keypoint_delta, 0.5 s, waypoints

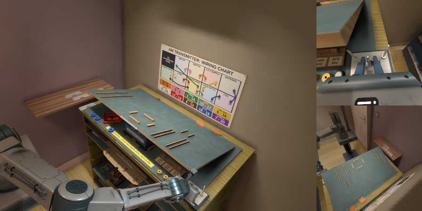R 213 833 585, 52 68 52, 70 0 -71, 22. Base. Camera 1700, 4 56 83, 100 -7 0

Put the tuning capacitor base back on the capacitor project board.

R500501500515499484485499515 B500500500
